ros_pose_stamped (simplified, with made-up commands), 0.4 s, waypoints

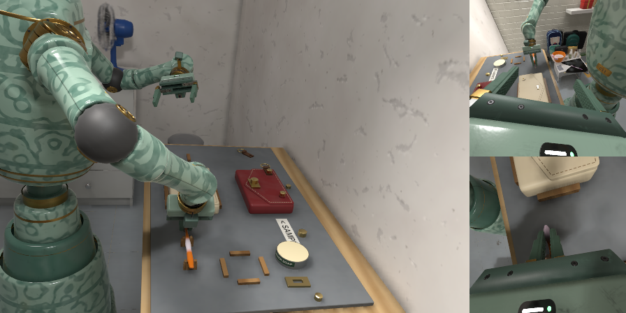R 350 -314 804, 7 47 -88, 99 -17 -1, 11. L 385 42 1030, -34 -89 -31, -87 42 -26, 110. Base. Camera 104 -1114 1396, 37 83 -41, 93 -35 12
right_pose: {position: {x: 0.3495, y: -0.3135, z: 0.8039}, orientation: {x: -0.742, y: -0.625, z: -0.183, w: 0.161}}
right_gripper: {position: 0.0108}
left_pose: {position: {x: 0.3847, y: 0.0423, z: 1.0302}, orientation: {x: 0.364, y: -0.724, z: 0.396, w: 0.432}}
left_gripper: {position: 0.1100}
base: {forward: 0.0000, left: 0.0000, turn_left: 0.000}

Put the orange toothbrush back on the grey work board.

right_pose: {position: {x: 0.3552, y: -0.3195, z: 0.8171}, orientation: {x: -0.758, y: -0.605, z: -0.186, w: 0.156}}
right_gripper: {position: 0.0238}
left_pose: {position: {x: 0.3846, y: 0.0421, z: 1.0308}, orientation: {x: 0.364, y: -0.724, z: 0.396, w: 0.432}}
base: {forward: 0.0001, left: 0.0000, turn_left: 0.000}
